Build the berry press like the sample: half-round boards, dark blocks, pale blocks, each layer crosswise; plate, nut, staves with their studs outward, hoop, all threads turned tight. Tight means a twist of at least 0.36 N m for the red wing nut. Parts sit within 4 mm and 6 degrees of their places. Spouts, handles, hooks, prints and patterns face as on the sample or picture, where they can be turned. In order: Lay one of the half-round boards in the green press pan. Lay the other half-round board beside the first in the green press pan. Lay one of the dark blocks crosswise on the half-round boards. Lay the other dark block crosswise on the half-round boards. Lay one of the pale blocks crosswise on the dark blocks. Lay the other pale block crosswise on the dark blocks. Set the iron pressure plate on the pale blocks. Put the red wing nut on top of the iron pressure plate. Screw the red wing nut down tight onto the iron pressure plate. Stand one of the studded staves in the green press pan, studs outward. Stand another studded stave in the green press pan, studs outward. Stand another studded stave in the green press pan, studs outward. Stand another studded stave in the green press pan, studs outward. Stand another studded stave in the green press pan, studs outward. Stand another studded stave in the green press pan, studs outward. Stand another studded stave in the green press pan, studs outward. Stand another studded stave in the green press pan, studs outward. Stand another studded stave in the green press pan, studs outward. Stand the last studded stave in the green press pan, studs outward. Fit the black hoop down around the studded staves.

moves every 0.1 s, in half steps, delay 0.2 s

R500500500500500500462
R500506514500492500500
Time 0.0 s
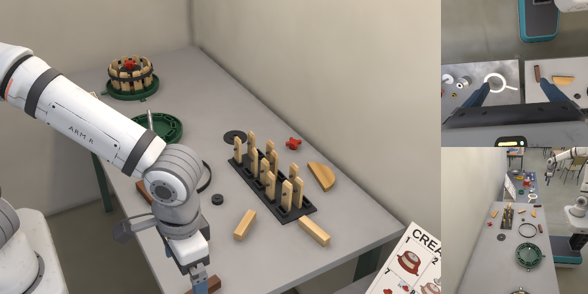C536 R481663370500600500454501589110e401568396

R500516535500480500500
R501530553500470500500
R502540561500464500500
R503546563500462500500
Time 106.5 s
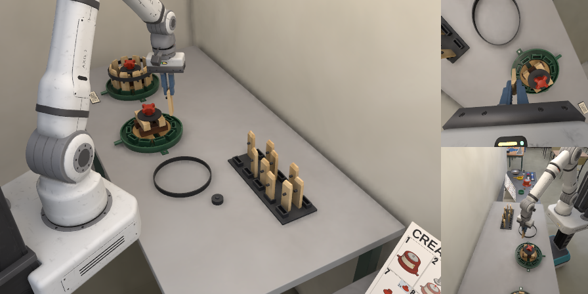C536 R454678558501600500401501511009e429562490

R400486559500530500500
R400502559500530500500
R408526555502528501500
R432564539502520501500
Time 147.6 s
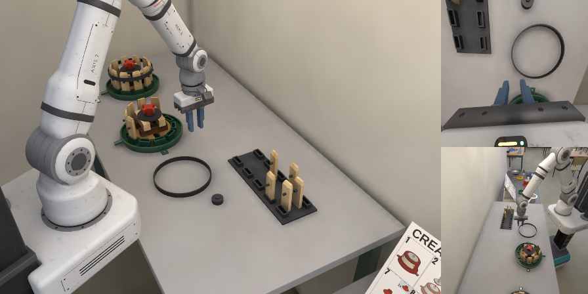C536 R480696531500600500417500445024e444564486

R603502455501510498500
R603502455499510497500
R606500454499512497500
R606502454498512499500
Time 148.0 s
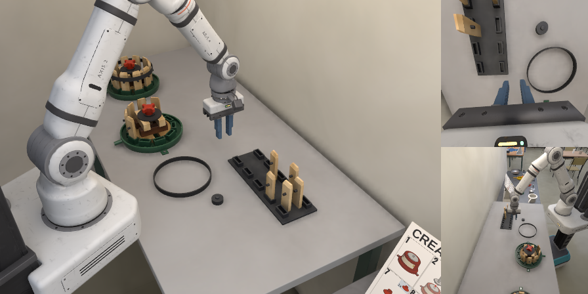C536 R499696523499600501413500450024e455567482

R606502454500510500500
R600502455500510500500
R591502459499508497500
R577500466499508497500
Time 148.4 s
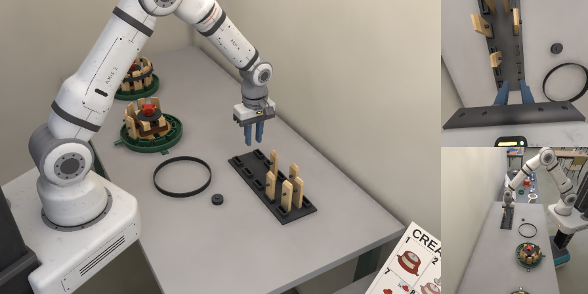C536 R523696512499600500409500458024e466572478

R544500481
R516500494
hold
hold
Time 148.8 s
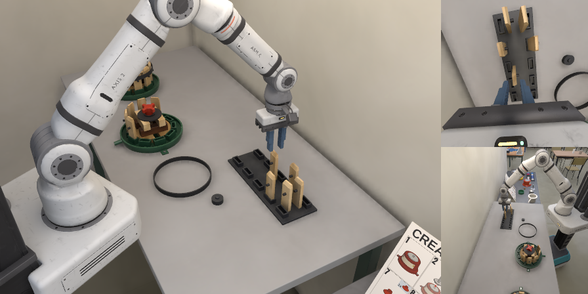C536 R536696506500600500408500462024e474577474

R498520499
R497542501
R497550501
R499540502
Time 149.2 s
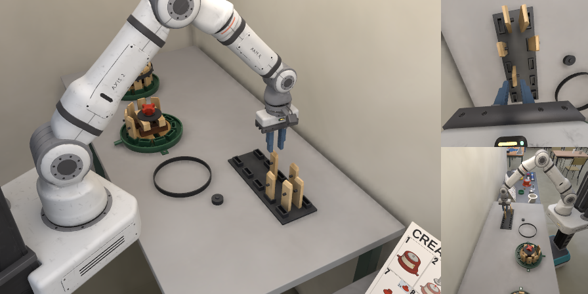C536 R536699506501600500408501462024e474578475

R500520500
R500508500
hold
R500500500500500500477
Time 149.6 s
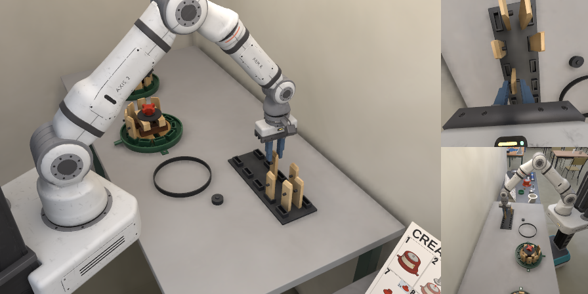C536 R536706507500600500408500462024e478582477

hold
hold
hold
hold
hold
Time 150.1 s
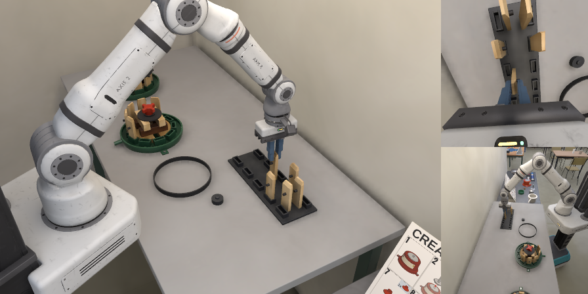C536 R536706507500600500408500462010e478582477

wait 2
R500472500
R498450503500504500500
R484446514500516500500
R468466527500528500500
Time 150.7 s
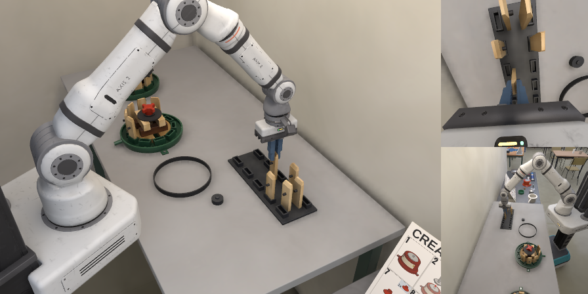C536 R536706507500600500408500462009e477581476

R457482537500536500500
R455490540500540500500
R453496539500542500500
R455498540500542500500
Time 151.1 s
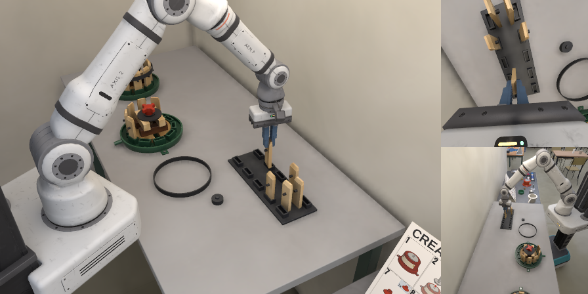C536 R531696511501600500402501478009e471576477

R455500540502542501500
R455498540502540501500
R455500540499540502500
R455500540499540502500
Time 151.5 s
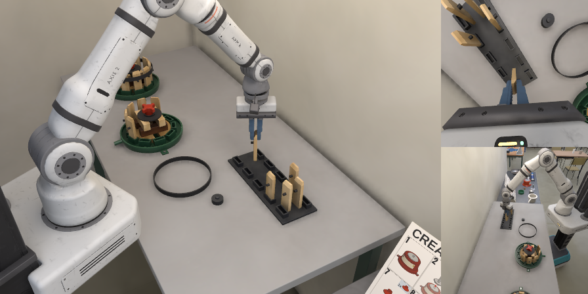C536 R522696520501600500400501507009e466574481

R455500540500542500500
R456498538500542500500
R455498540500542500500
R455500540500540500500
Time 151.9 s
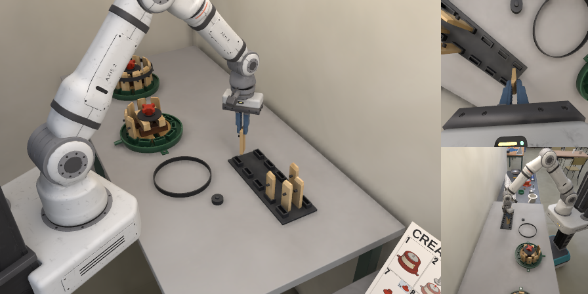C536 R512696528501600500407501535009e462573485

R455500540500540500500
R453498539502540501500
R453498539502542501500
R456500538500542500500
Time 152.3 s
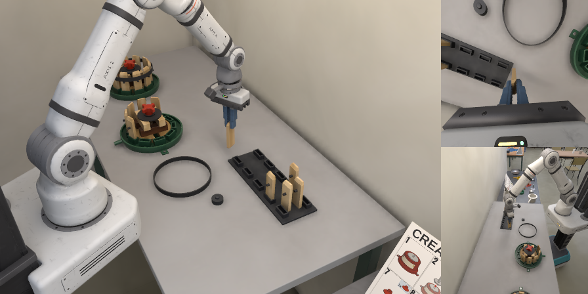C536 R503696536501600499421501561009e457573489

R455500540500542500500
R455500540500540500500
R455500540500540500500
R456500538500542500500
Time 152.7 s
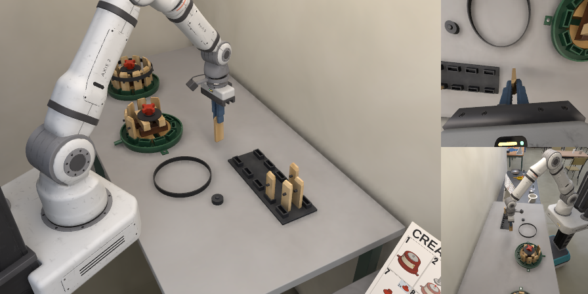C536 R495696543501600500439501579009e452572493

R455500540502542501500
R455498540502540501500
R455498540500540500500
R455500540500542500500
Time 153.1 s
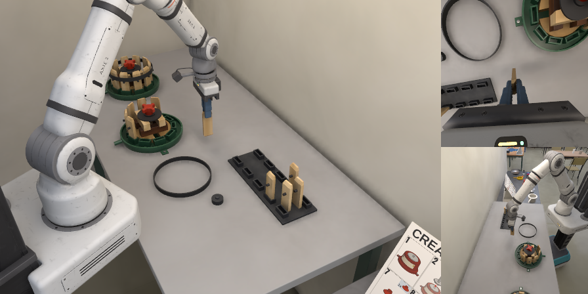C536 R485696552500600500468500595009e448573497

R455500540500542500500
R453500539500540500500
R455500540500540500500
R455500540502542501500
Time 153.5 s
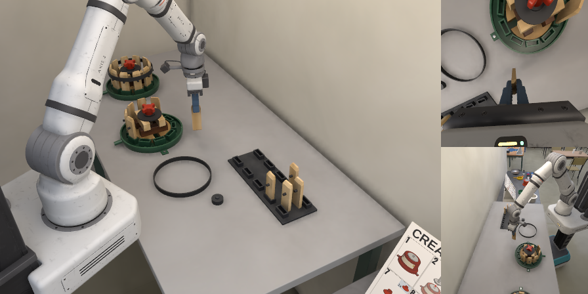C536 R477696559500600500492500600009e443574501

R456500538502542501500
R456498538500540500500
R455500540500540500500
R454500542500542500500
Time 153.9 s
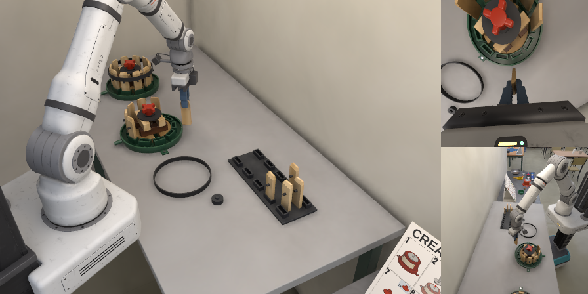C536 R468696568500600500521500598009e439576505

R455500540500542500500
R456498538500540500500
R456500538502538501500
R461500534502536501500
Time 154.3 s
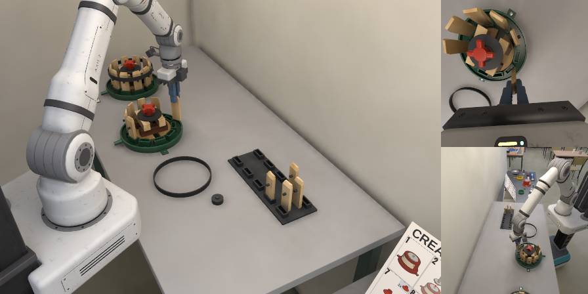C536 R458696577500600500552500586009e434578510

R474500521500524500500
hold
hold
hold
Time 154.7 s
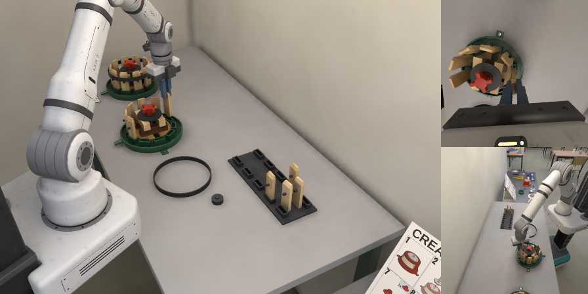C536 R450696583500600500570500571009e431580513

hold
R498514499
R497528501501502498500
R497538501
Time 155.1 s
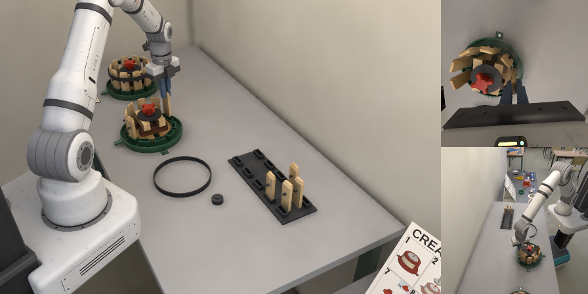C536 R450696584500600500571500571009e431581513

R499534502
R499526497
R499518497499500502510
R498510499499500502509
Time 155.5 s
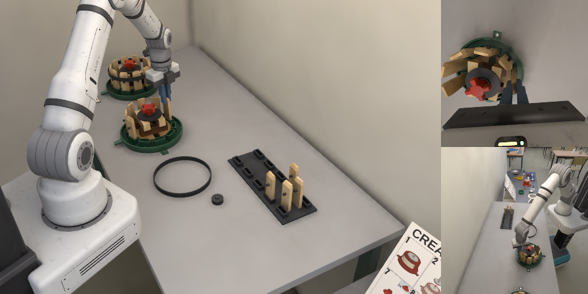C536 R450702584501600501571498570009e431583516

R498504499
R500500500
hold
hold
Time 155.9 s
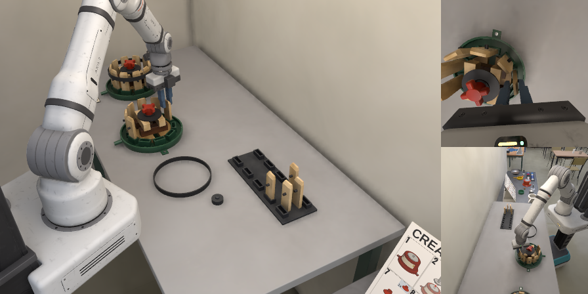C536 R449705584501600501571499570017e431585517

hold
hold
hold
hold
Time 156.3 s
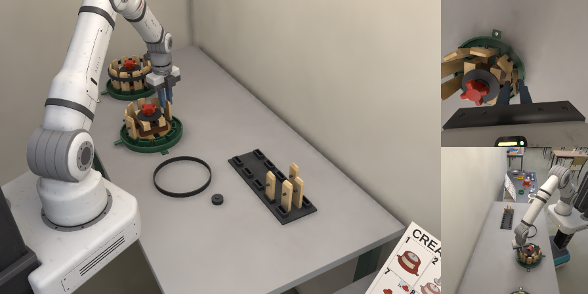C536 R450705584500600500571499570018e431585517

hold
hold
hold
hold
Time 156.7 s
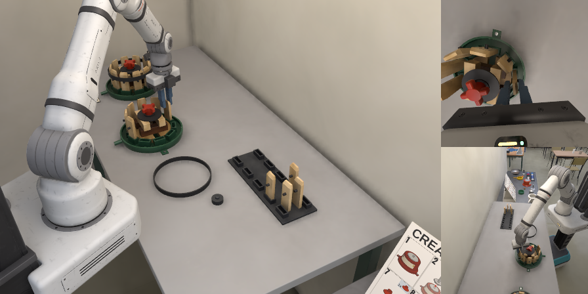C536 R450705584500600500571499570018e431585517

R500466500
R504438493500500500506
R528438464500502500500
R556468429500506500500
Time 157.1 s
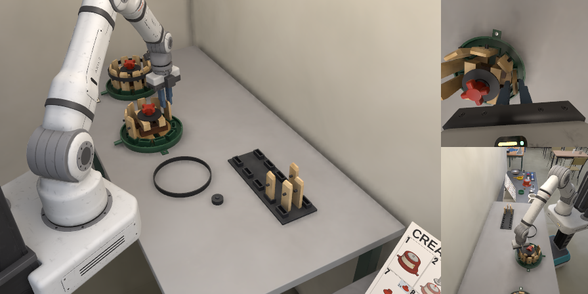C536 R450703584500600500571500570018e431584516

R574488412500508500500
R576496409500508500500
R574498407500508500500
R575500406500508500500
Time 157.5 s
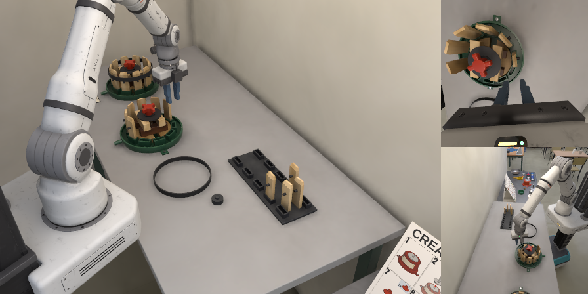C536 R457695574501600501573499568024e435575507

R575500406498508499500
R574502407498508499500
R574502407498508499500
R576502409500510500500
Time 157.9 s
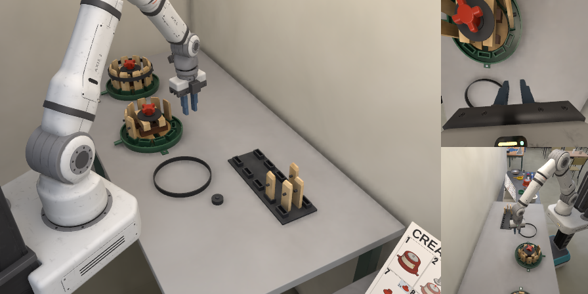C536 R474695553500600501577499563024e442570497

R576500409500510500500
R574500407498508499500
R575502406498508499500
R574502407498508499500
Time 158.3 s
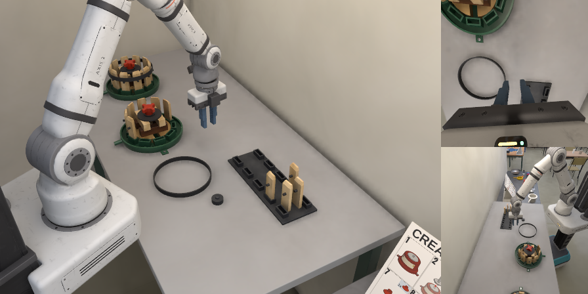C536 R488695537500600501581499559024e450567487

R576500409500508500500
R574500407498508499500
R575502406498508499500
R574502407498508499500
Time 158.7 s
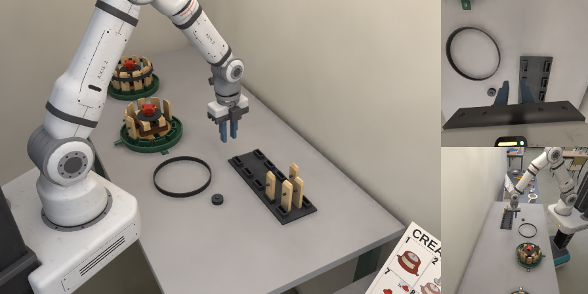C536 R503696518500600501584499554024e457567478

R576502409500508500500
R575502410500508500500
R568502418498508499500
R553500432498506499500
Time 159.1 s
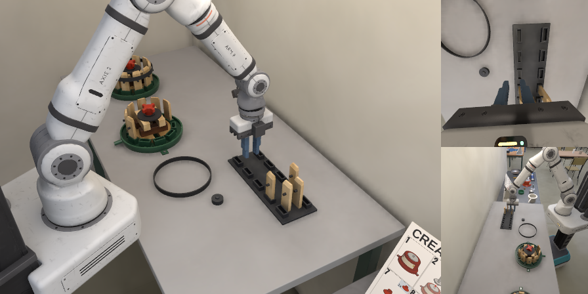C536 R520696496500600501587499549024e465568469

R531500460
R511500486
hold
hold
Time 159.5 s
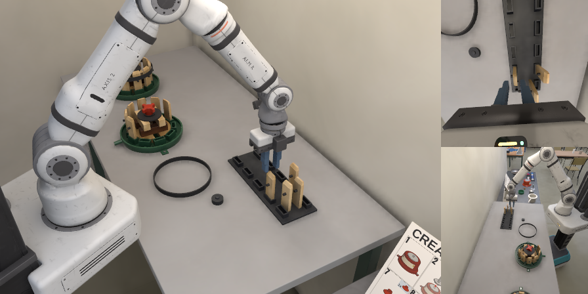C536 R531696483500600500589500545024e471570462

R499522502
R499542502500502500500
R499550502
R499540502
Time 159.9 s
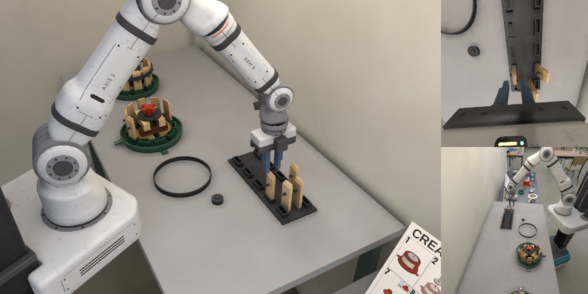C536 R531697483501600500589499545024e472571463

R498522499
hold
hold
R500498500500500500477
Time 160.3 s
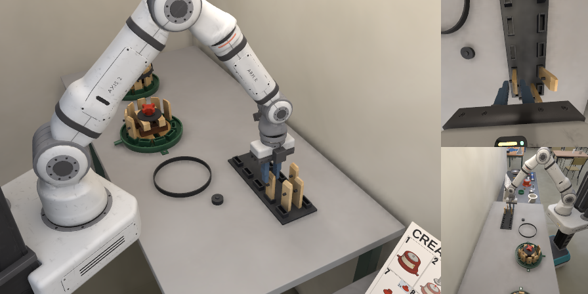C536 R531706483500600500590500545024e476575464

hold
R500500500
hold
hold
hold
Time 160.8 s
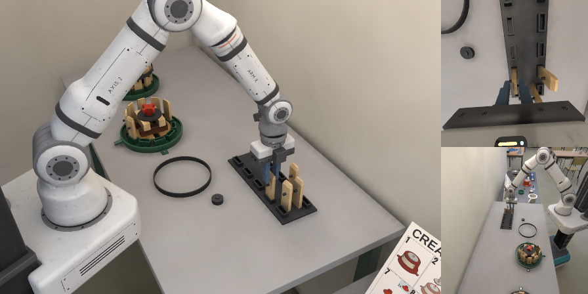C536 R531706483500600500590500545015e476575464

hold
hold
R500476500
R495452504500498500500
R470442521500492500500
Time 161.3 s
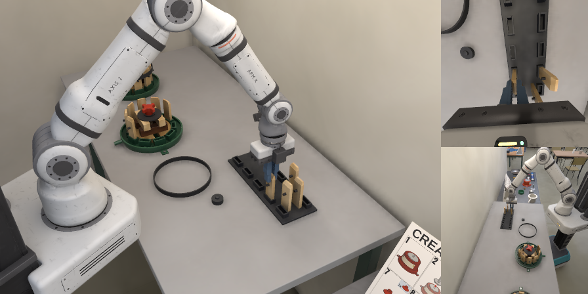C536 R531706483500600500590500545009e476575464

R441452540500484500500
R419466555500478500500
R410478561500476500500
R408484562499474502500
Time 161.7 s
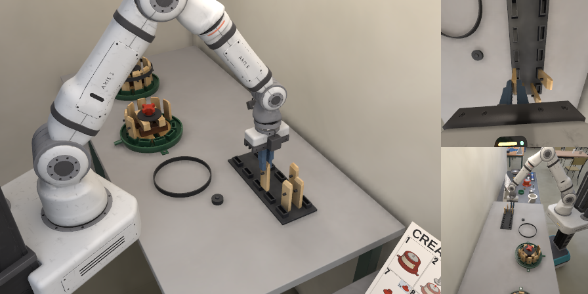C536 R527697485501600500588500548009e468569464

R408486565499474502500
R408486565502474501500
R407486563502476501500
R408486562502476501500
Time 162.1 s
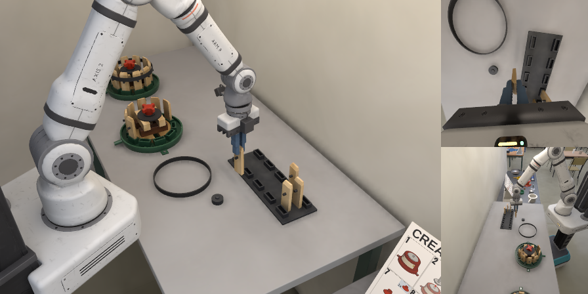C536 R509693498501600499578500562009e456563469

R408486562499474502500
R408486565500474500500
R407488563502474501500
R408486565502474501500
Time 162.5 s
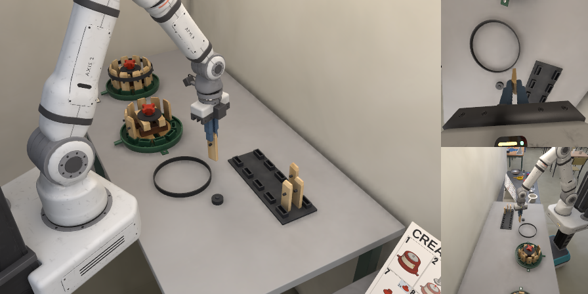C536 R488690512501600500564500577009e445559473

R409486563501474503500
R408486565499476502500
R407488563500476500500
R407488563502474501500
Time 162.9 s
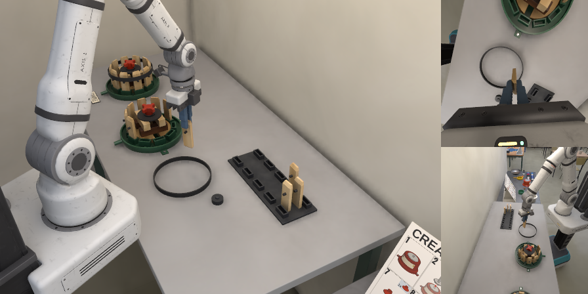C536 R472687524501600500551500586009e435557477

R408488565502474501500
R410488566501474503500
R409494563499476502500
R421512556502478501500
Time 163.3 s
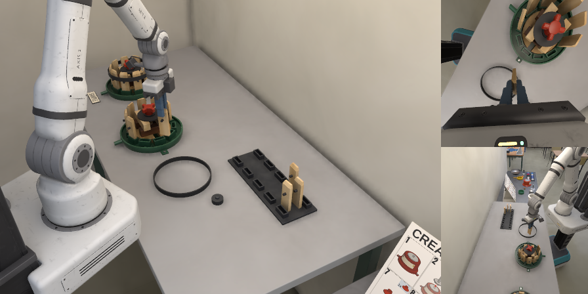C536 R451685538501600500533500594009e427557481

R436534544502482501500
R464556527
R487566508
R500548500
